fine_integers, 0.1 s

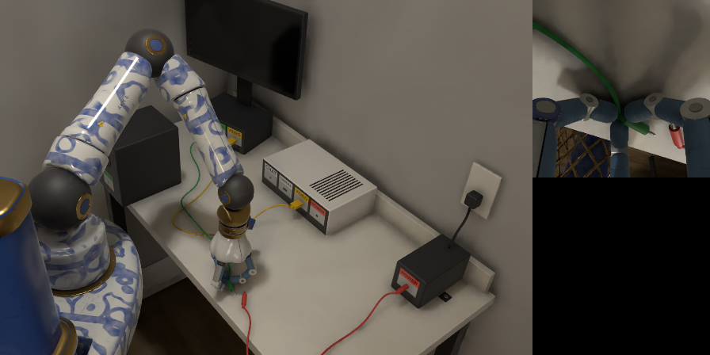R 197 -281 1, -10 6 -99, -77 -64 4, 8, tips 0 -12 131, 11 6 131, -11 4 131. Base. Camera -695 -415 1000, 79 5 -61, 10 -99 4
19747,-28095,81,-28294,13350,1791,848,0,-1243,13057,1096,603,13093,-1098,427,13114,0,0,0

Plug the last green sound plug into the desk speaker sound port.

21882,-27387,2259,-28299,13329,1824,0,0,-1004,12920,476,255,12834,-445,246,12765,9,-2,0
